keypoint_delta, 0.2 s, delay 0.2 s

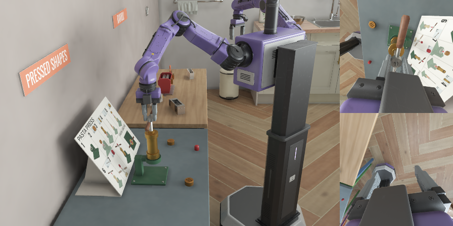R 449 495 2322, 0 100 0, 81 0 59, 94. L -105 578 1227, 0 100 0, -100 0 9, 29. Base. Camera 873, -2 42 91, 100 4 0

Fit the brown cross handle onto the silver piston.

R500500500 L501500501477501501521501497 B500500500
